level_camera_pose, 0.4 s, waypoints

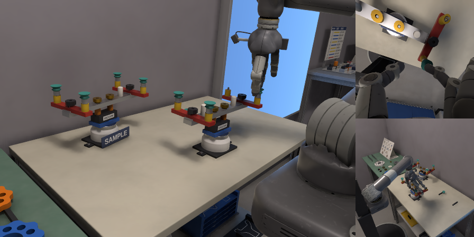R 268 210 919, 2 100 8, 40 -8 91, 47, tips 0 -37 176, 30 124 158, 0 34 176, -30 125 157. Base. Camera 428, 2 34 94, 100 -6 0
R567552480502600508540492591047t500500500i500500500m500500500r500500500 B500500500

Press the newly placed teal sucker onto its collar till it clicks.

R567551479501600506540494592050i500502498m500502504
